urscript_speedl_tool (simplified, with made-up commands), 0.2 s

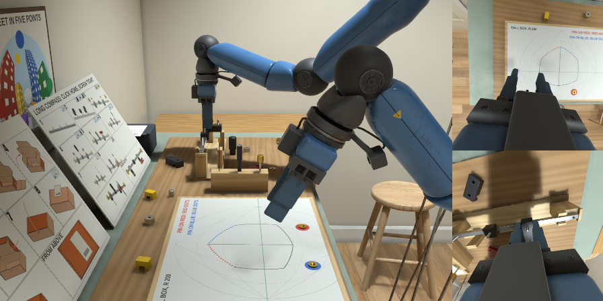R -59 371 1353, -1 100 0, 3 0 100, 23. L 75 298 629, -47 88 8, 17 0 99, 40. Base. Camera 475, 0 32 95, 100 1 0

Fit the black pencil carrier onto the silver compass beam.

right: speedl(in_tool([0.002, 0.002, -0.003, 0.01, 0.01, 0.00]), a=5)
right: rq_move(158)
left: speedl(in_tool([0.000, 0.000, 0.000, 0.00, 0.00, 0.00]), a=5)
left: rq_move(147)
set_base([0.000, 0.000, 0.00])
